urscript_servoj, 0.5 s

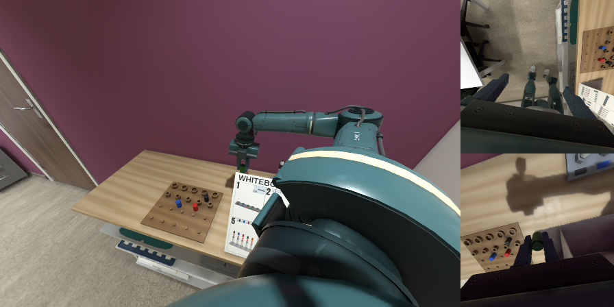R joints 99 94 -108 107 87 -80 83, 345 -489 196, 1 1 -100, -94 -35 -1, 21. L joints 125 38 -97 105 -60 97 -113, 393 140 443, 0 0 -100, 0 -100 0, 110. Torso joints 484. Base. Head -52 36. Camera 83 -69 628, 50 -64 -59, -79 -62 0
servoj([1.7208, 1.6355, -1.8890, 1.8634, 1.5165, -1.4009, 1.4459]) # right
rq_move(205) # right
servoj([2.1831, 0.6700, -1.6982, 1.8347, -1.0424, 1.6934, -1.9726]) # left
rq_move(0) # left
set_torso([0.484])
set_base([0.000, 0.000, 0.0000])
set_head([-0.9073, 0.6290])

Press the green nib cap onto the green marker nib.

servoj([1.7843, 1.9863, -1.8511, 1.7893, 1.4719, -1.5027, 1.0315]) # right
rq_move(228) # right
servoj([2.1791, 0.6715, -1.7012, 1.8407, -1.0475, 1.6877, -1.9707]) # left
set_torso([0.487])
set_base([0.000, 0.000, 0.0001])
